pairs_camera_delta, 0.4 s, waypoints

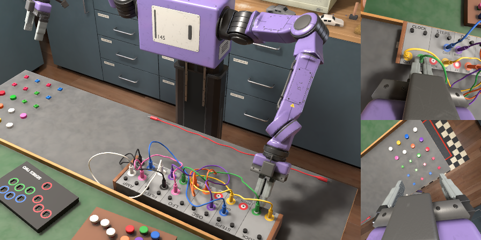R -550 -330 1600, -34 87 35, -60 -49 63, 94. L 218 222 1171, -29 95 10, -87 -30 39, 10. Base. Camera 972, 0 -79 -62

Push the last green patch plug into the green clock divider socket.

R: position x=+0 y=+1 z=-1 | L: position x=+3 y=+12 z=+12 rotation rx=+0.8 ry=+0.3 rz=-0.2 grip=-10 | base forward=+0 left=+0 turn_left=+0.0
